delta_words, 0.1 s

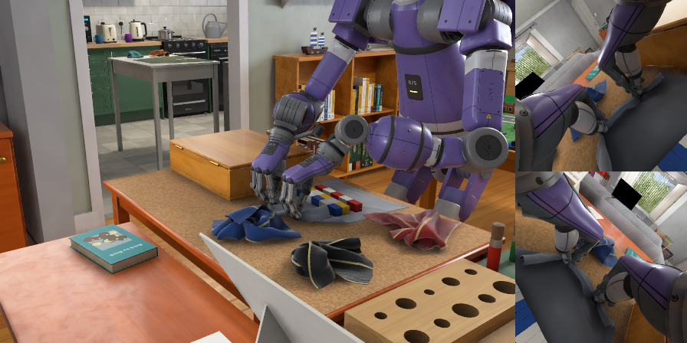R 31 436 1175, 0 100 0, -61 0 -79, 0, tips 15 44 125, 22 50 126, 4 48 126, -13 47 122. L 81 437 1091, -11 99 -8, 95 13 28, 0, tips 15 -42 125, 21 -52 126, 7 -50 126, -12 -47 122. Base. Camera 1239, 0 30 95, 100 1 0

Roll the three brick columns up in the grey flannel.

R right 0t503525488i498488495m501496496r500505501 L right 0t504475487i498515493m498505495r499495501
